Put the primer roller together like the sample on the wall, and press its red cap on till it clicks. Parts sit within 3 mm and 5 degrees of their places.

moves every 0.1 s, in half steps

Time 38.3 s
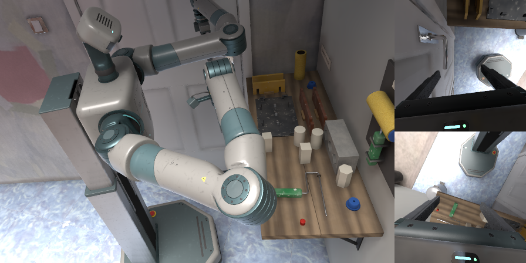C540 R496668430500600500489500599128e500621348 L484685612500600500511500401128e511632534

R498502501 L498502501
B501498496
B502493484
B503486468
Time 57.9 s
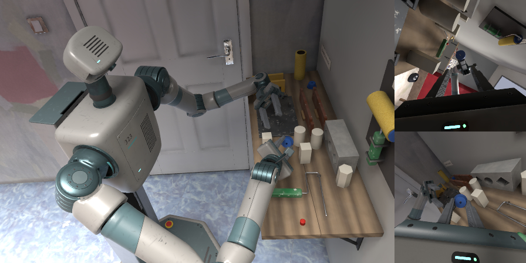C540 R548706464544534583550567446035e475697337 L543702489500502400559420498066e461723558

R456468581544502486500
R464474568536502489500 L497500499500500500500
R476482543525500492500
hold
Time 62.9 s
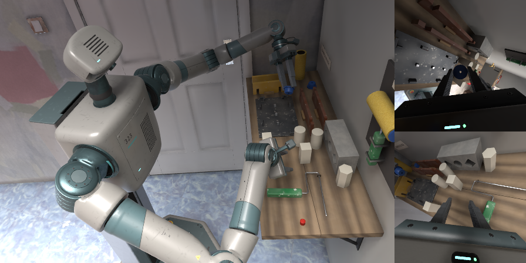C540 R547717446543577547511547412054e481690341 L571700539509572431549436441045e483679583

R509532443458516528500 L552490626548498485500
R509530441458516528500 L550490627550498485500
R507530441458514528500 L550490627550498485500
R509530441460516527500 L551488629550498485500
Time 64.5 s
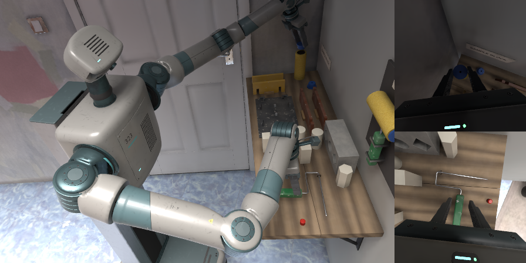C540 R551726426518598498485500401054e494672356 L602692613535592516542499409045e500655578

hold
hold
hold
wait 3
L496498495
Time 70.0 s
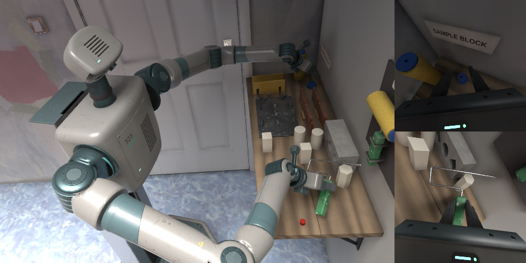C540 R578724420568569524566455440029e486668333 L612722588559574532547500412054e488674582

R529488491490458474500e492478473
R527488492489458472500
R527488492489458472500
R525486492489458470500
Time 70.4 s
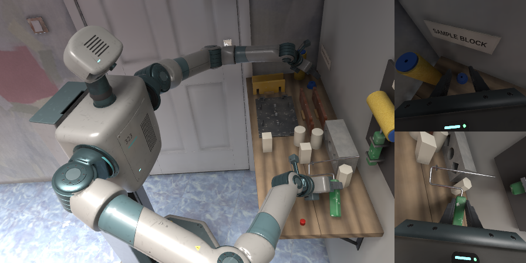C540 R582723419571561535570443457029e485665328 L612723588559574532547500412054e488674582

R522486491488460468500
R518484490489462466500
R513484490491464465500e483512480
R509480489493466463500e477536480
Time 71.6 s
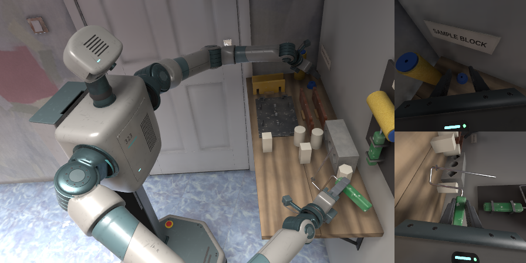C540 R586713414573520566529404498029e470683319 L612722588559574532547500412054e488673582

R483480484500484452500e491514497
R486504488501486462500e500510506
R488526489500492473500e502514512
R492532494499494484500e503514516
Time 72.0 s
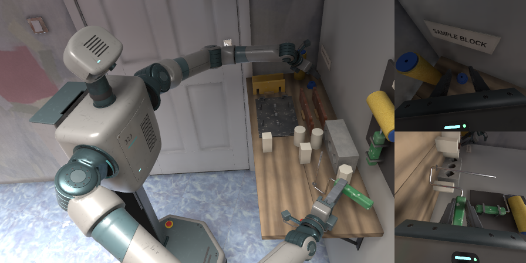C540 R584712412569502573503400500029e469686319 L612722588559574532547500412054e488674582

R495522497500498492500e504510511
hold
hold
hold
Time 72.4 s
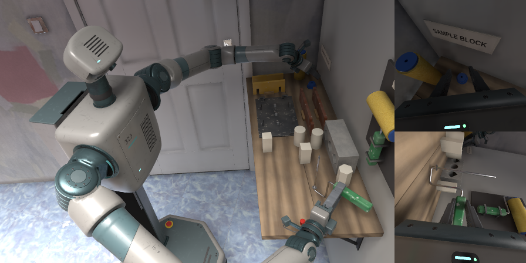C540 R583714412568500573500400500029e469687320 L612722588559574532547500412054e488674582

hold
hold
hold
R497498499 L498498501
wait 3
R499504498 L498528501
R499506498 L498556501
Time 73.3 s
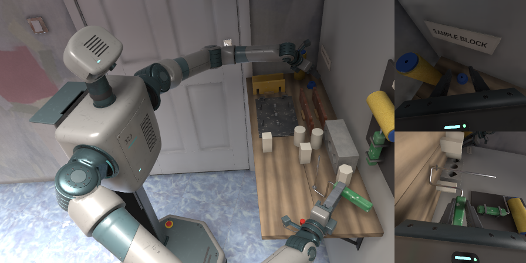C540 R584714412568500573500400500029e469687320 L613723588559574532547500412054e488674582

R500508500 L498578501
R498504501 L497580499
L496558499
hold
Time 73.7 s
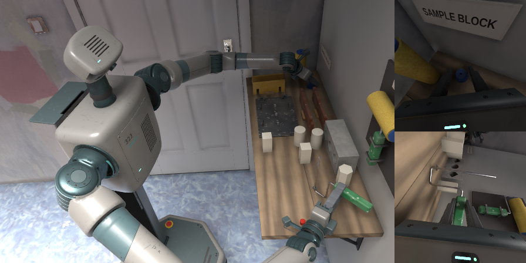C540 R584715412568500573500400500029e469687320 L613735589559574532547500412054e488679579

hold
L497502499
R497500499
hold
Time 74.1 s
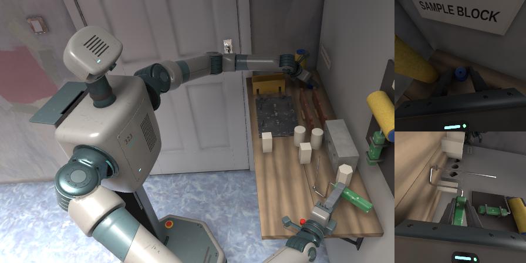C540 R584715412568500573500400500029e469687320 L613736588559574532547500412054e488680579

L497498499499500498477
hold
hold
hold
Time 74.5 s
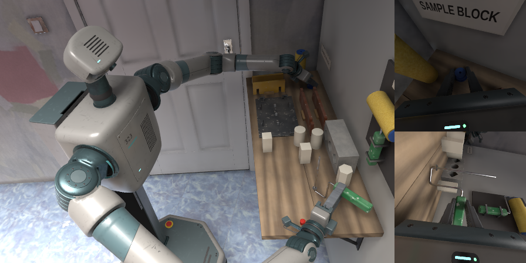C540 R584715412568500573500400500029e469687320 L613736588560574532547500412035e488680579

L497480497
L495446491500502500500
L491414471500510500500
L484400440500520500500
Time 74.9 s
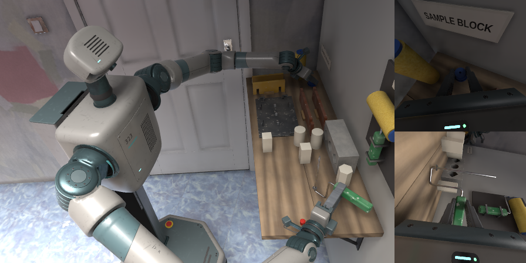C540 R584715412568500573500400500029e469687320 L612730587560574531546500411035e487677581

L477408407500532500500
L470430377501542502500
L467448360500548500500
L464460350500550500500
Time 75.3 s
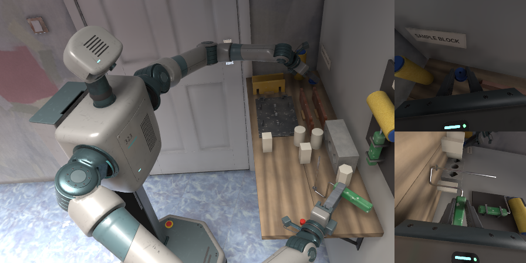C540 R584715412568500573500400500029e469687320 L609717570565573519528500404035e484669586

L463466346498552501500
L461466347498552501500e498478507
L461468347498552501500e503482503
L459468347500552500500e510492497
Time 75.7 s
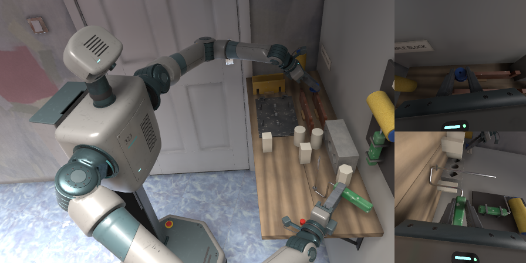C540 R584715412568500573500400500029e469687320 L603712546568574501500500400035e483665588

L460468345500554500500
L458468344500554500500
L458468345498552501500
L456466346498552501500
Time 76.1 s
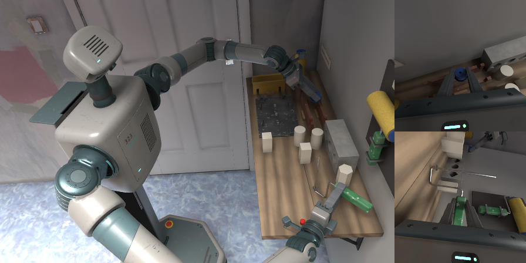C540 R584715412568500573500400500029e469687320 L597706522565574481472501404035e485666586

L456466346498552501500
L456466346500552500500
L457466348500552500500
L455468349500552500500
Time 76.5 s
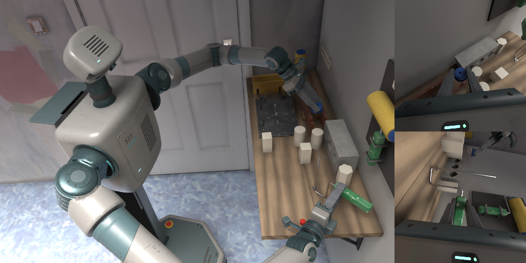C540 R584715412568500573500400500029e469687320 L590701498557574464446500416035e492672580

L454466351498552501500
L451468350498552501500
L452466352498552501500
L451466350500552500500
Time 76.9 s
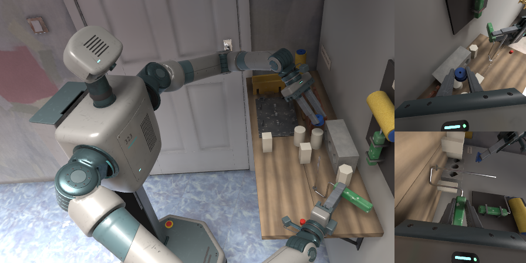C540 R584715412568500573500400500029e469687320 L584697477546574451427500432035e502677569

L454466351499552498500
L452466352499552498500
L452466354500552500500
L451466356500552500500
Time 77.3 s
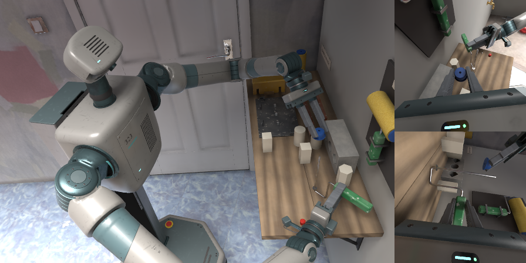C540 R584715412568500573500400500029e469687320 L576691450528574439409500459035e514680554

L453468364500548500500
L458472379498542501500
L468478410497532499500
L479488446
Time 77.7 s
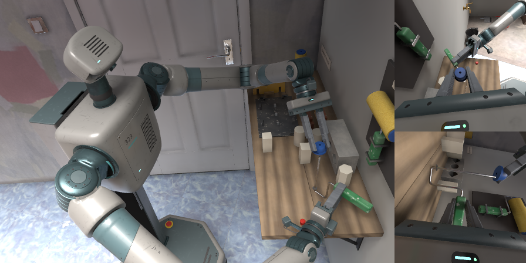C540 R584715412568500573500400500029e469687320 L570686432513574434402500480035e524680538

L488494476
L494498494500502500500
hold
hold
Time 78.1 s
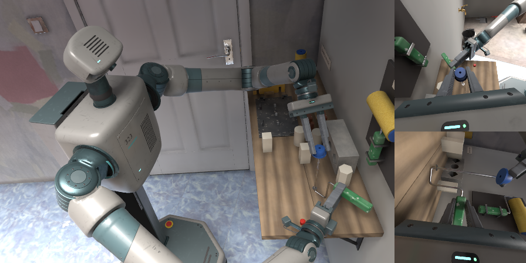C540 R584715412568500573500400500029e469687320 L568685427509574433401500486035e525679536

L501508497
L503516495
L503522495
L501524497
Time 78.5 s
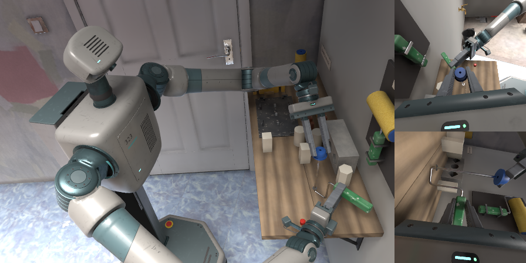C540 R584715412568500573500400500029e469687320 L569687427509574433401500486035e525680535

L497528499
L496534501
L496554501
L498576501
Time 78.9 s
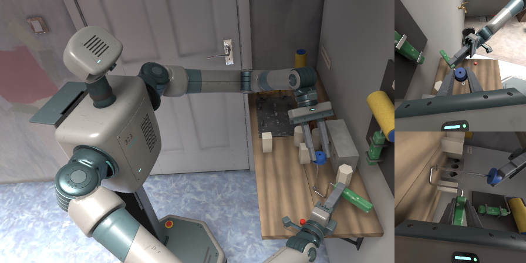C540 R584715412568500573500400500029e469687320 L569694426509574433401500486035e523683536

L498596501
L498608501
L496612501
L496614501
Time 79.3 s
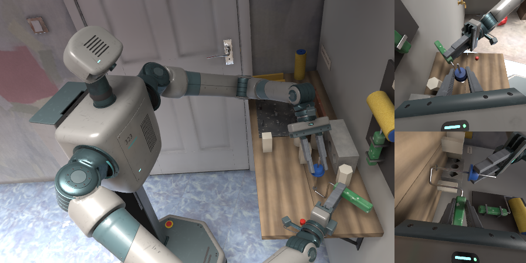C540 R584715412568500573500400500029e469687320 L569711427509574433401500486035e519691538

L496614501
L498608501
L498592501
L498570501
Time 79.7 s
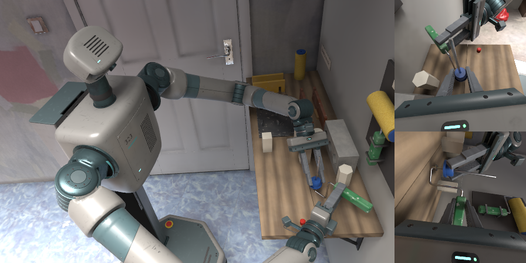C540 R584715412568500573500400500029e469687320 L569727427509574433401500486035e513698538

L498542501
L496522501
hold
L498502501502500499500
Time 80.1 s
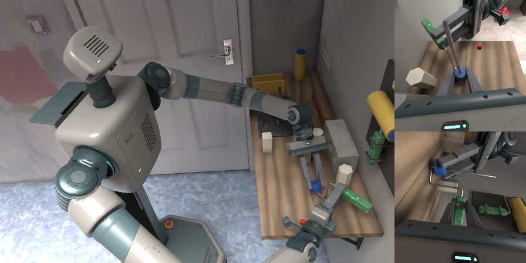C540 R584715412568500573500400500029e469687320 L569731427509574433401500486035e512700538

hold
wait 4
L498502501
hold
hold
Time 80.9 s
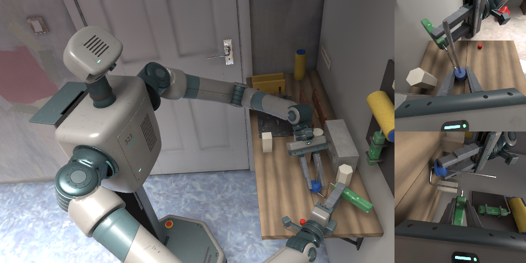C540 R584715412568500573500400500029e469688320 L569731427510574433401500486035e512700538

L498502501500500500511
hold
hold
hold
L496484514
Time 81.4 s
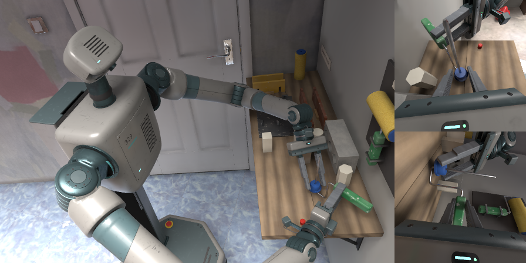C540 R584715412568500573500400500029e469687320 L569732427509574433401500486046e512700538

L491458538
L492434569502502499500
L492422597506504498500
L499426618510508497500
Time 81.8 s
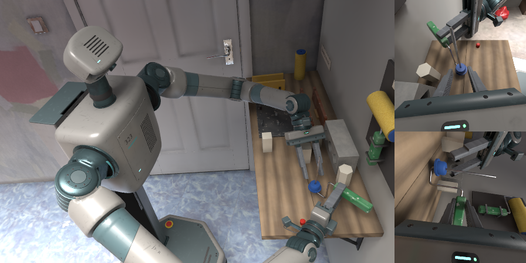C540 R584715412568500573500400500029e469687320 L569723436509575434401501487046e511695545

L506440634515512495500
L515456644520514496500
L521470648524518495500
L524478652525518494530
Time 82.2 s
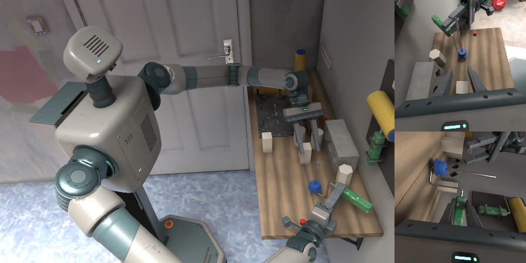C540 R584715412568500573500400500029e469687320 L571715458507580441400504494046e509684558

L525480654527520494500
L525482654527520494500
L525482654527520494500
L525482654527520492500
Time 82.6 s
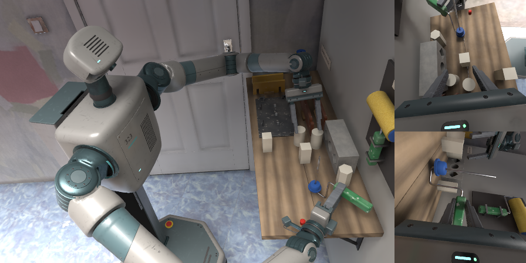C540 R584715412568500573500400500029e469687320 L575712483504588453401508506076e507675566

L527482655529518491500
L527480655529518491500
L527480655529518493500
L527480655529518493500
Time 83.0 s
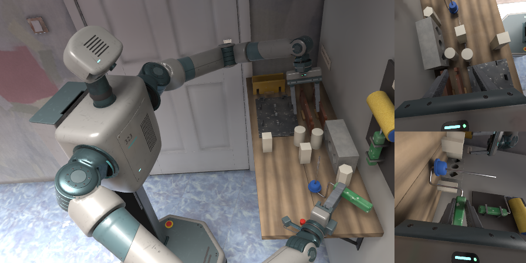C540 R584715412568500573500400500029e469687320 L580709505504593464402511516076e505667571

L527480655529518493500
L527480655529520491500
L527480655527520492500
L527480653527520492500
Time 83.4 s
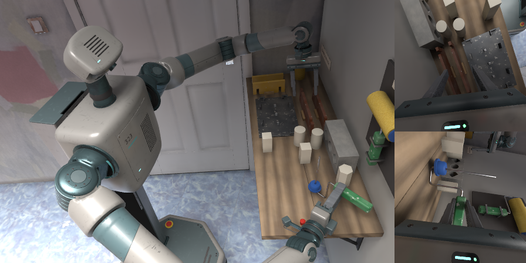C540 R584715412568500573500400500029e469687320 L585706533506598480405512530076e504661574

L527480655529518493500
L529478654529518491500
L529478654529518491500
L529478654529518491500
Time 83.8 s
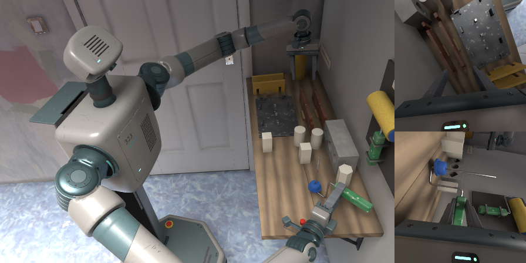C540 R584715412568500573500400500029e469687320 L590703555508599492409510540076e503657575

L529478654529518491500
L529476654529518491500
L531476654531520491500
L531476654531520491500
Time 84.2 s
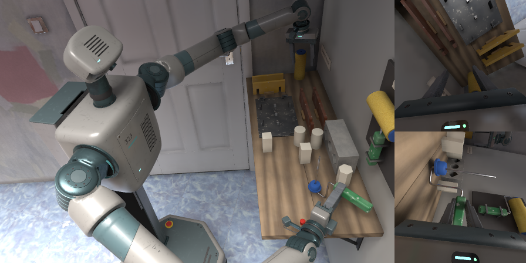C540 R584715412568500573500400500029e469687320 L596699583512599507415507552076e504653575

L531476654531520491500
L529476646529518491500
L525478628525516492500
L519484595519512494500
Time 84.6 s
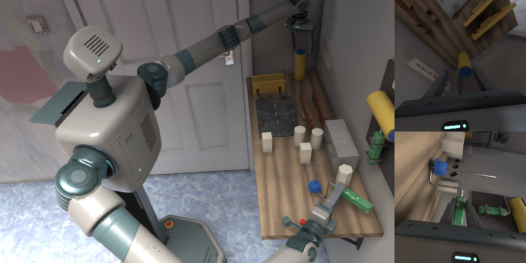C540 R584715412568500573500400500029e469687320 L601695607518596519421502561076e508649573

L511490555
hold
hold
L500498500504500499500
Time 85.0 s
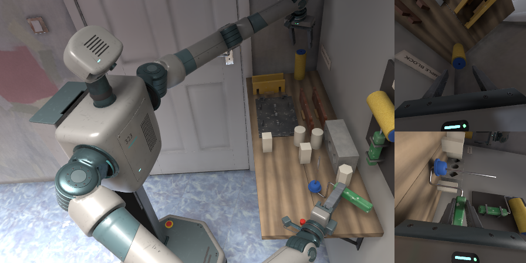C540 R584715412568500573500400500029e469687320 L602694614520595523423500564076e510647571

hold
hold
L497524497
L494550495
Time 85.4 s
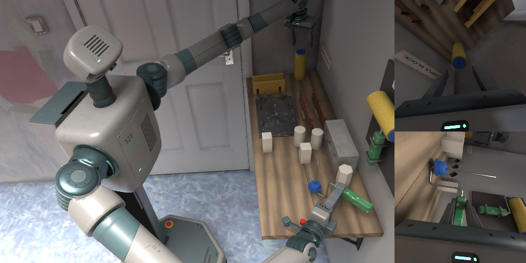C540 R584715412568500573500400500029e469687320 L603695614520595525423500564076e509647571

L494574495
L495582497e490528503
L495580497
L496568499
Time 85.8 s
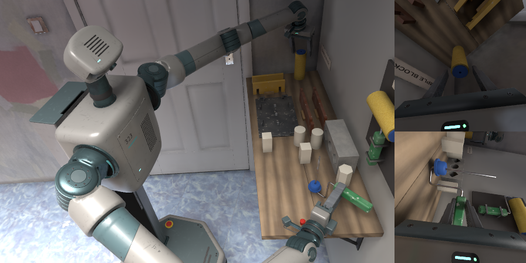C540 R584715412568500573500400500029e469687320 L603707613520595525423499564076e508652572

L496546499
L496524499
L495510497
hold
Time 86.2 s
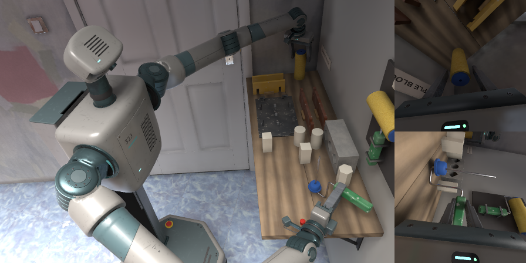C540 R584715412568500573500400500029e469687320 L602713614520595525423499564076e507654572

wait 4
L497498497
hold
hold
L495498497500500500474
hold
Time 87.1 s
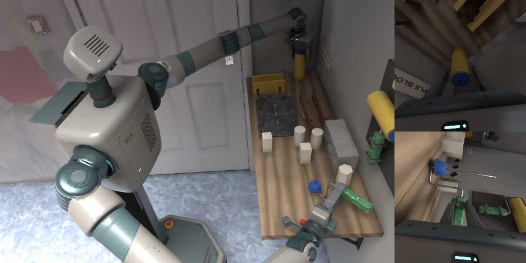C540 R584715412568500573500400500029e469687320 L602713613520595525423499564058e507654572

hold
hold
L496480493499502498500
L495448483499504498500
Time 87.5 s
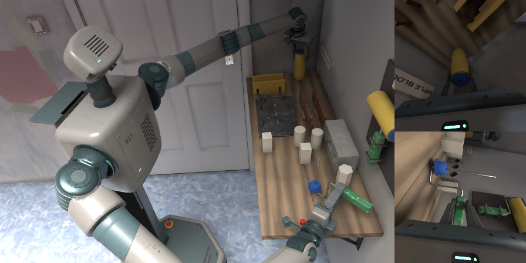C540 R584715412568500573500400500029e469687320 L602712613520595524423500564053e507654573

L491424459499510498500
L484422421500520500500
L478434388500530500500
L474452368501536502500
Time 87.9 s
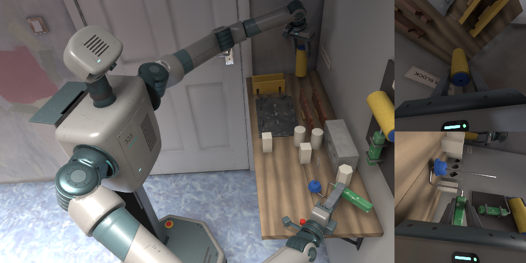C540 R584715412568500573500400500029e469687320 L600700601523595523431500572053e502652578

L473462358499540503500
L473468351498542501500
L472468350498542501500
L472468350498540501500
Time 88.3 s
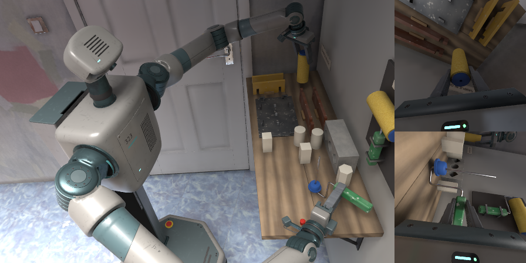C540 R584715412568500573500400500029e469687320 L597694578528595517449499586053e496651582

L471468352499540503500
L472470350499540503500
L472470350498542501500e521500485
L472470350498542501500
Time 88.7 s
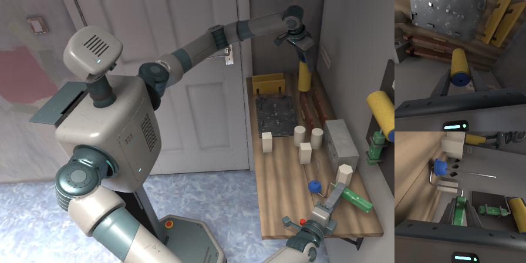C540 R584715412568500573500400500029e469687320 L593690557530595512466499594053e497651581

L473468351498542501500
L472468350498542501500
L472468350498540501500
L472468350498540501500
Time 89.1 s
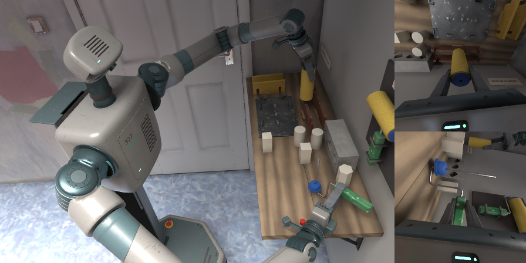C540 R584715412568500573500400500029e469687320 L588684530532595503491500600053e503652577

L473468351498540501500
L473468351500542500500
L471468352500542500500e563498434
L471468352500540500500e561484435
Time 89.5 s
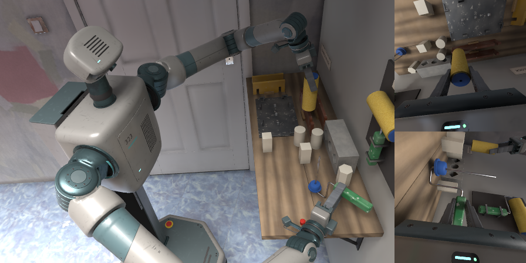C540 R584715412568500573500400500029e469687320 L584679507531595496514500599053e511653568

L471468352500540500500e561474433
L469468353498540501500e557464434
L469468353498540501500e557470428
L469468353498540501500e556464424
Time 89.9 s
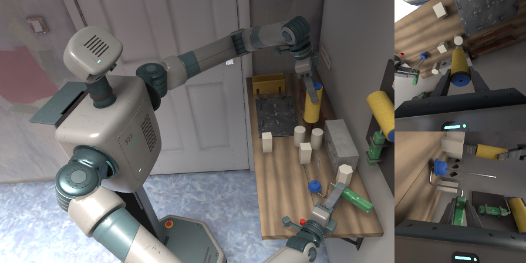C540 R584715412568500573500400500029e469687320 L581675486530595490533500594053e520648558

L469468353500542500500e555460420
L471468352500542500500e556460409
L469468353500540500500
L469468355500540500500
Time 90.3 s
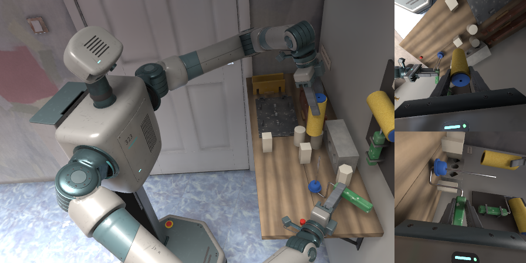C540 R584715412568500573500400500029e469688320 L576669459526595483556500583053e529643544

Re503498503 L469468355498540501500e547468395
L469468355498540501500e539458398
L470470363497538499500e534458399
Re509488501 L472472377499534498500
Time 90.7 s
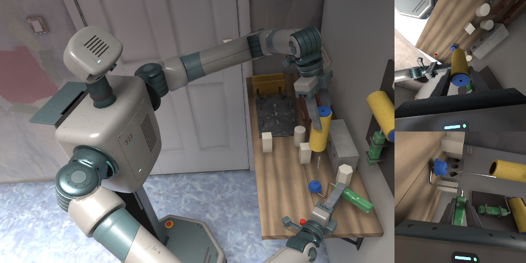C540 R584715412568500573500400500029e469688320 L571664437521595478572500569053e536637528

L478480408499526498500
L485488446
L493494477
hold
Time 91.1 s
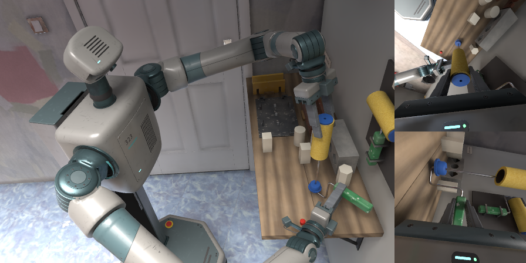C540 R584715412568500573500400500029e470686320 L569662427520595476578500562053e538634519

hold
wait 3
L499502503
hold
L499502503
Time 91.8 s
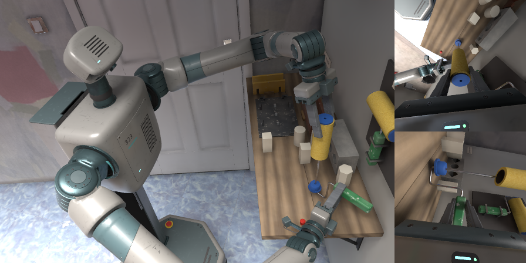C540 R584715412568500573500400500029e470686320 L569662427520595476578500562053e538634519

hold
hold
L497524499
L499552496502500499500
L499584496
